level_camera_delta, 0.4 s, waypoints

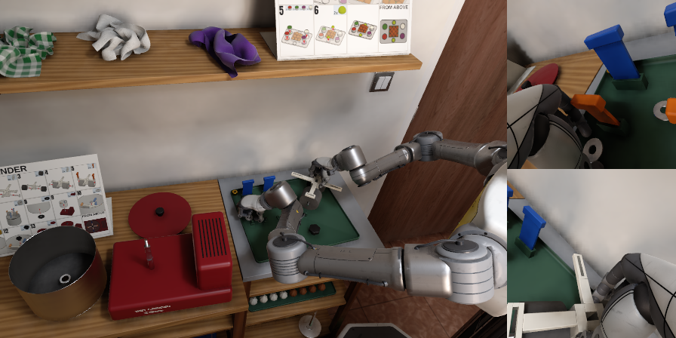R 331 1003 1037, -3 100 -3, -53 0 85, 18, tips 15 28 133, 17 77 135, 7 48 68, -11 46 60. L 64 1087 907, -3 100 1, 91 3 -40, 20, tips 16 -25 122, 17 -77 124, 7 -47 81, -11 -43 71. Base. Camera 1915, 5 67 74, 100 -7 0

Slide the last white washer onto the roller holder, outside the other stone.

R500495500500500500485t501540483i506457481m500500500r500499501 L501502499500500500494t501496501i501505500m500500500r500500500 B500500500
